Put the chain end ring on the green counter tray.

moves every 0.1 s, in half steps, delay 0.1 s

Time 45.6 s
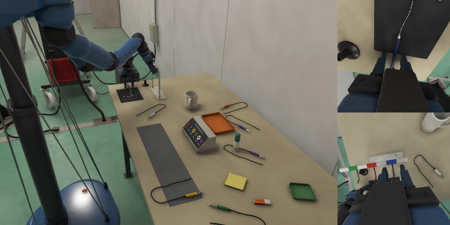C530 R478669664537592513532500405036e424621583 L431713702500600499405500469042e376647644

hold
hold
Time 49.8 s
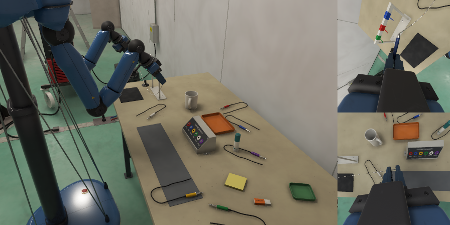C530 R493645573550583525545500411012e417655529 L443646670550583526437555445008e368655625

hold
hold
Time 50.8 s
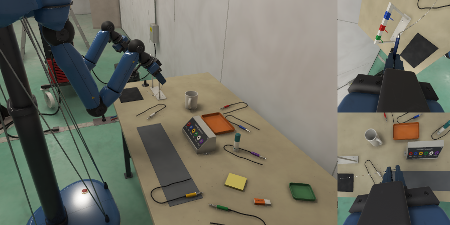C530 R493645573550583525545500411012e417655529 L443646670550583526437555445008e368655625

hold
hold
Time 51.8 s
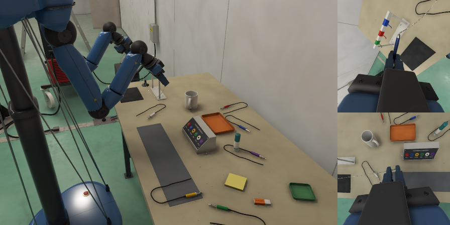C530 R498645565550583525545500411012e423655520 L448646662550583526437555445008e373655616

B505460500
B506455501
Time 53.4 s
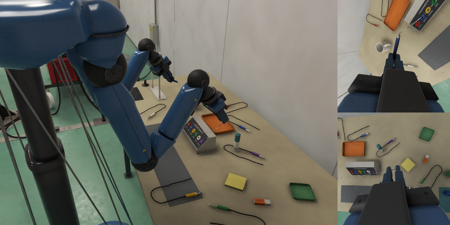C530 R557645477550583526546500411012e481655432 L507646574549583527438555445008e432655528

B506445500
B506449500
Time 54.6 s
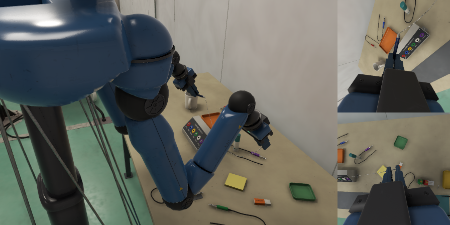C530 R580645442550583526546500411012e505655398 L530646539549583527437555445008e455655494

hold
hold
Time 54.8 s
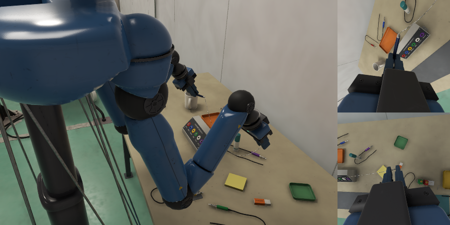C530 R580645443550583525545500411012e505655398 L530646540550583526438555445008e455655494

hold
hold
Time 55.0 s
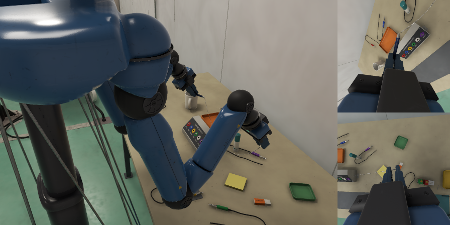C530 R580645442550583525545500411012e505655398 L530646540550583526438555445008e455655494

hold
hold
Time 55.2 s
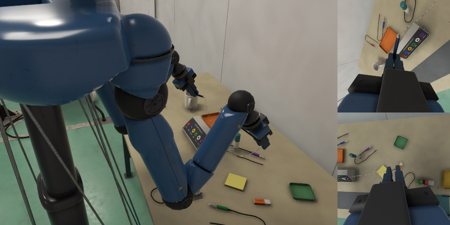C530 R580645442550583526545500411012e505655398 L530646539550583527438555445008e455655494

hold
hold
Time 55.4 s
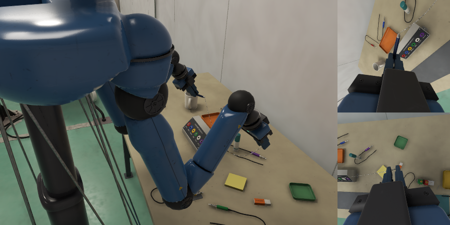C530 R580645442550583526545500411012e505655398 L530646540550583526438555445008e455655494

hold
hold
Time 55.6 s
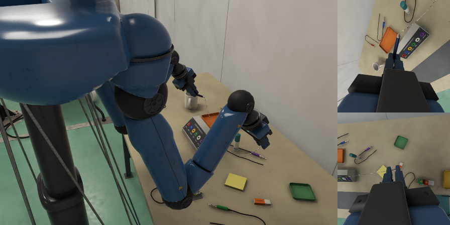C530 R580645442550583525545500411012e505655398 L530646540550583526438555445008e455655494

R509504503 L509504492498500502500
R521510507498500502500 L520510485499500504500
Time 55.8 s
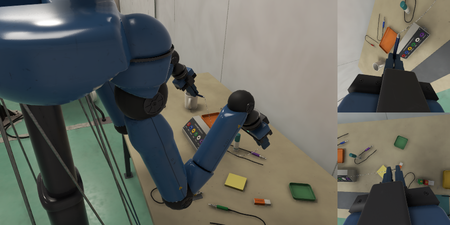C530 R581646442550583526545500411012e505655398 L531646539549583526437554444008e455655494

R541518514499500504500 L538518472497500509500
R558526519499502504500 L554526459494500511500
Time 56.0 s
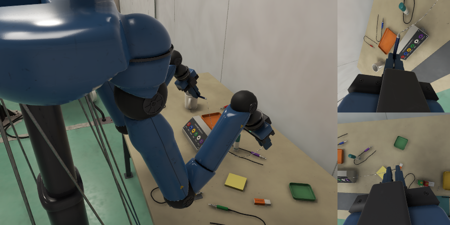C530 R585647444549584525546500411012e508654399 L534648536547585525436552444008e458654494

R573534523497502505500 L567534451492500513500
R581540525497502507500 L572538446492500515500
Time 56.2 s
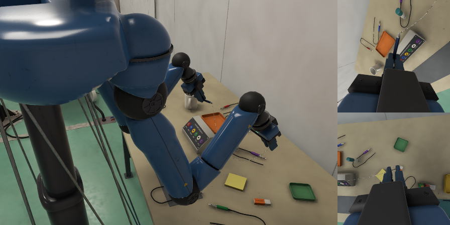C530 R593651447547585523545500411012e512652401 L542652531542588523433547442008e462653493

R579546526497502507500 L572542444492500515500
R575552524497502507500 L568548442492500515500
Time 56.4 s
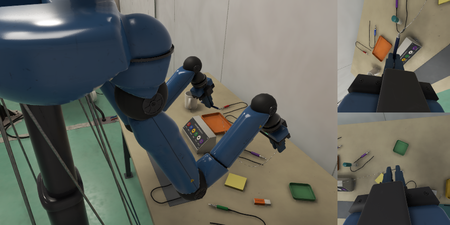C530 R602657450544587522544500410012e517650404 L550657525536591520430541441008e468651492

R564560522499502504500 L558552444492500515500
R552566518499502504500 L552556445492502513500
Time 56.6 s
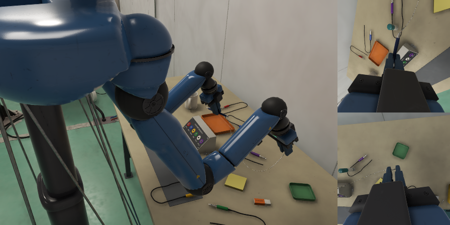C530 R609663452543588521543500410012e522648406 L557663518530594518428534440008e473649491

R541572514497502505500 L544562448492502511500
R534576513497500505500 L539566451494500511500
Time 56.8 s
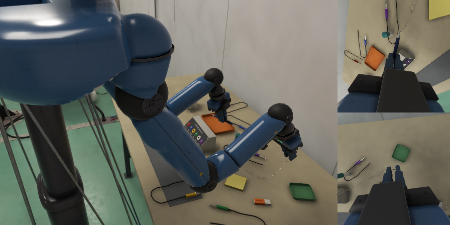C530 R614671454541589519543500410012e524646407 L562670513525596515426529439008e476648489

R530580511499500504500 L535568454493500509500
R526584508499502504500 L531570454493500509500
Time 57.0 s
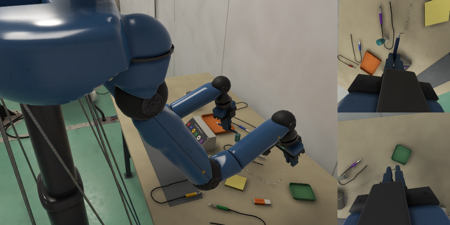C530 R618680455539590518543500410012e526645407 L566677507521597513425525439008e479646488

R526584508499502504500 L529574455495500509500
R523580506499502504500 L529574455495500509500
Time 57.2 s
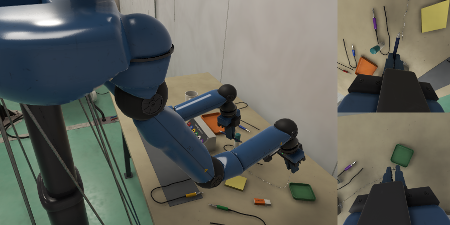C530 R621690456537591517542500409012e528643408 L570686502517598511424520438008e482645486

R525570502 L527574455494500511500
R526560496498500502500 L527570455494500511500
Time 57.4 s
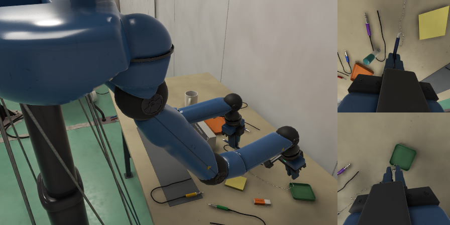C530 R623698456536592517541500409012e531641410 L573694497513599509423515438008e486642485

R526544488 L524564462495500507500
R527532479 L518558471497500505500
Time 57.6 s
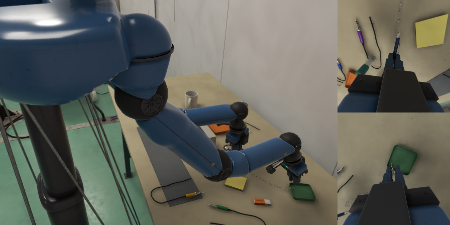C530 R626703455535592516542500409012e535638410 L576702493509599507423512438008e490639484

R525522478 L508546485496500503500
R521516482 L501534496
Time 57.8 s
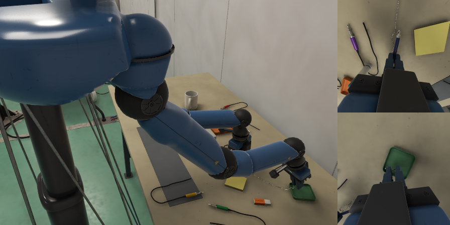C530 R630706453535592516542500409012e537636410 L577707491508600506423510437008e493637483

R511508490 L500520500
R504502497
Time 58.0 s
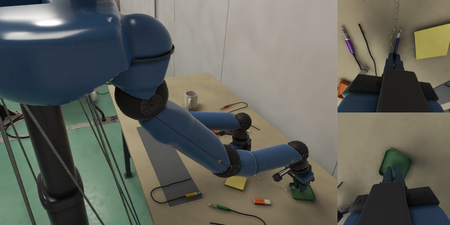C530 R631707452535592516542500409012e539635410 L577710491508600506423510437008e494636483

hold
hold
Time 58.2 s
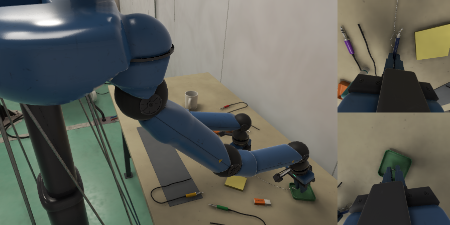C530 R631707452535592516542500409012e539635410 L577710491508600506423510437008e494636483

hold
R500504500 L500504500
R500508500 L498510500502500500500
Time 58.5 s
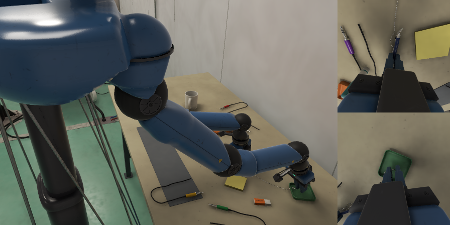C530 R631707452536592516542500409012e539635410 L577710491508600506423510437008e494636483

R500510500 L498510500
R500510500500500500516 L500510500500500500518
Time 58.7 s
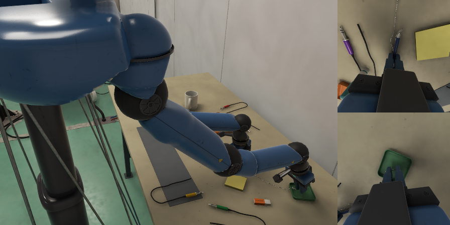C530 R631708452535592516542500409012e540635410 L577711491508599506423510437008e494636483

hold
hold
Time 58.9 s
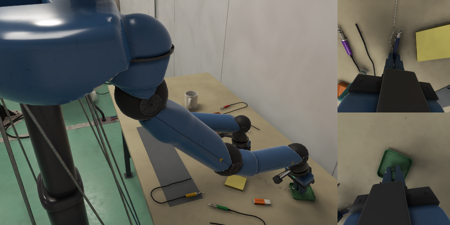C530 R631710452535592516542500409012e540634410 L577712491508599506423510437008e494636483

R498500500
hold
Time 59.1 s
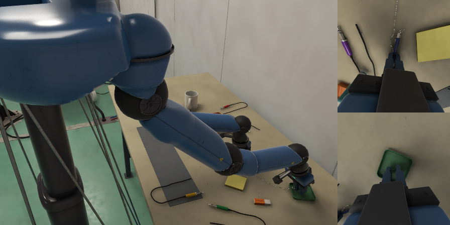C530 R631710452535592516542500409028e540634410 L577712491508599506423510437021e494636483

hold
R500496500
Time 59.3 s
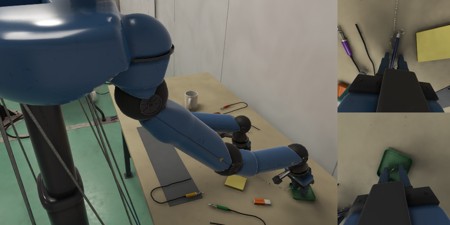C530 R631710452535592516542500409028e540634410 L577712491508599506423510437026e494636483

R500490500 L498492500
R500480498 L498480498
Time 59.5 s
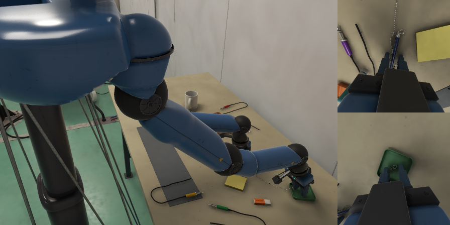C530 R631709452535592516542500409028e540634410 L577712491508599506423510437026e494636483

R498462498 L500462498
R496448499500500500540 L497446496500500500540
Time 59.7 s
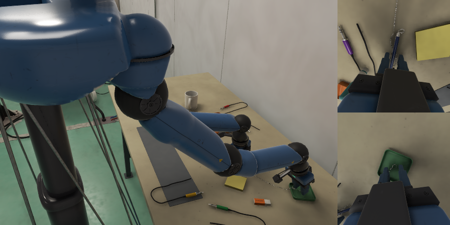C530 R631707452535592516542500409028e538636410 L577709491508599506423510437026e493637483

R487440494500500500540 L487438494500500502540
R480434489500500500540 L478436489500500502540
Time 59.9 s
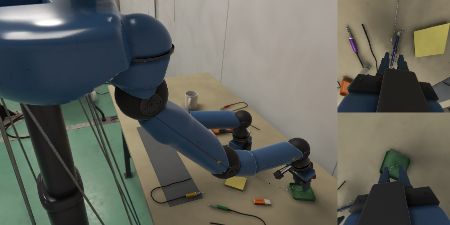C530 R630700451536592516542500409028e536638409 L576703490508599506423510437026e491638483

R476436488500500500540 L476436488500500500540
R476442488500500500540 L476442488500500500540
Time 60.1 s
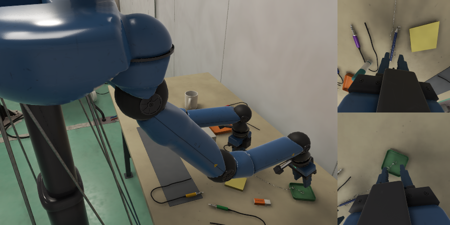C530 R628693450536592516542500409049e533640407 L574695489508599506423510437031e489640482

R482458491500500500537 L482458491500500500540
R489476494 L489476494500500502540
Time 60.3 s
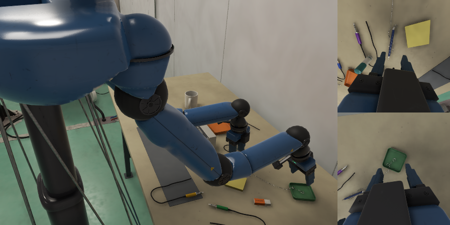C530 R625687449536592517542500409068e531642406 L571689488508599506423510438060e487642482

R495490497 L496490499500500502528
L500496500
